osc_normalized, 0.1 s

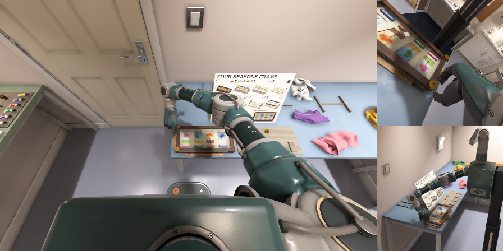R 463 84 832, 0 4 -100, -100 -8 -1, 31, tips 14 25 124, 19 74 126, 6 68 125, -10 40 66, -21 39 59. Base. Head 0 62. Camera 119 6 1495, 47 0 -88, 0 -100 0

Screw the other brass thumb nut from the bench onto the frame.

[0.005, -0.003, 0.002, -0.002, -0.002, 0.161, 0.44, 0.000, 0.000, 0.000, 0.006, -0.010, -0.001, 0.000, 0.000, 0.000, 0.000, 0.000, 0.000, 0.000, 0.000, 0.000, -0.002, -0.001, -0.006, 0.000, 0.000]
